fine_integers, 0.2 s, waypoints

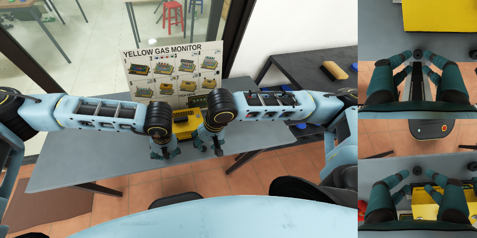R 312 -156 69, 0 1 -100, 6 100 1, 30, tips 18 -23 130, 19 23 131, -19 23 131, -19 -23 131. L 309 -1 58, 0 0 -100, 0 -100 0, 20, tips 19 18 131, 19 -18 131, -19 -18 131, -19 18 131. Base. Head -11 56. Camera 123 -15 551, 55 -10 -83, -19 -98 0
31185,-15567,6939,1011,31375,96,3005,1823,-2338,13037,1857,2287,13086,-1857,2293,13083,-1857,-2337,13066,30875,-105,5808,-31377,32,-10,2025,1854,1830,13143,1857,-1815,13091,-1857,-1822,13095,-1857,1786,13107,0,0,0,-1910,9782

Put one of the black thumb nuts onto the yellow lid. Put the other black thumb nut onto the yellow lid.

30704,-15877,5423,74,31400,-3,3019,1820,-2341,13034,1857,2331,13093,-1857,2308,13082,-1857,-2308,13066,30801,-217,5255,-31429,38,-9,2015,1854,1781,13112,1857,-1845,13139,-1857,-1850,13143,-1857,1767,13156,3,-10,-4,-1917,9778
